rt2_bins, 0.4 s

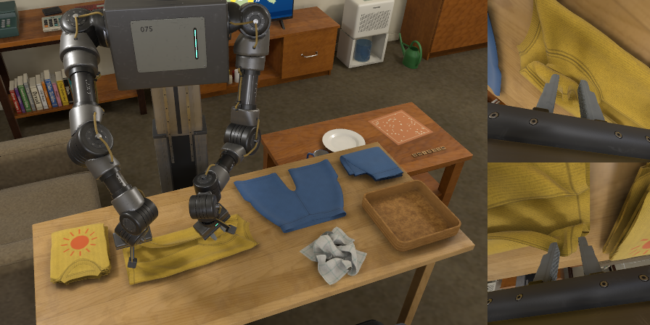R 412 -179 830, -53 -11 -84, 20 -98 0, 30. L 414 97 834, -32 21 -92, 48 -80 -35, 30. Base. Camera 1495 19 2037, -76 11 -64, 15 99 0

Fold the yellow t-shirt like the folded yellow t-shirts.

0 124 127 135 129 118 128 185 126 128 133 119 120 124 185 128 128 128
